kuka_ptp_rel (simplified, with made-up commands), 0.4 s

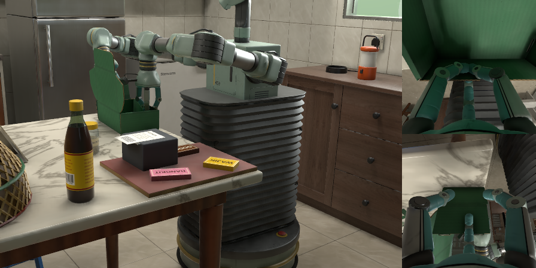R joints 94 53 -80 96 -89 93 48, 503 -190 92, 1 58 -82, -86 43 29, 60, tips 0 -38 147, 33 19 147, -33 19 147. L joints 107 19 -96 101 -107 103 -13, 458 36 53, 1 -1 -100, 48 -88 1, 0, tips 0 5 145, 6 -3 145, -8 -5 146. Torso joints 135. Base. Camera 1194 1570 453, -51 -81 -27, -85 53 2

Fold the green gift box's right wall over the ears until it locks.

R: PTP_REL {A1 0.89, A2 -5.75, A3 -0.71, A4 0.70, A5 -2.97, A6 -0.95, A7 6.79}
R: GRIP(60.0)
L: GRIP(28.0)
